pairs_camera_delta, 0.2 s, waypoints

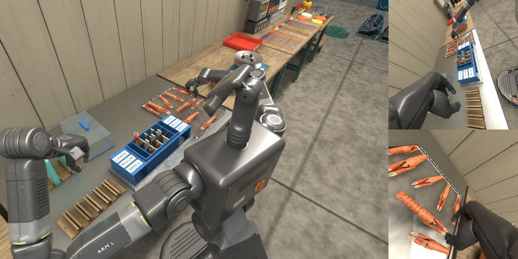R -12 -224 1469, 9 58 81, -78 -47 42, 18, tips 15 23 124, 15 70 125, 7 43 74, -10 40 66, -21 39 60. L -339 104 693, -8 73 68, -20 66 -73, 10, tips 15 -29 124, 16 -65 126, 6 -43 74, -10 -40 66, -21 -40 59. Base. Camera 1753, 7 -73 -68

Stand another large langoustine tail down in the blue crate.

R: position x=+0 y=+3 z=+4 rotation rx=+0.2 ry=+0.1 rz=+0.3 grip=+1 thumb thumb_x=+0 thumb_y=+0 thumb_z=+0 index index_x=+0 index_y=+0 index_z=+0 middle middle_x=+0 middle_y=+0 middle_z=+0 little little_x=+0 little_y=+0 little_z=-1 | L: position x=+0 y=+0 z=+0 grip=+1 thumb thumb_x=+0 thumb_y=+0 thumb_z=+0 index index_x=+1 index_y=+0 index_z=+0 middle middle_x=+0 middle_y=+0 middle_z=+0 ring ring_x=+0 ring_y=-1 ring_z=+0 little little_x=+0 little_y=+0 little_z=-1
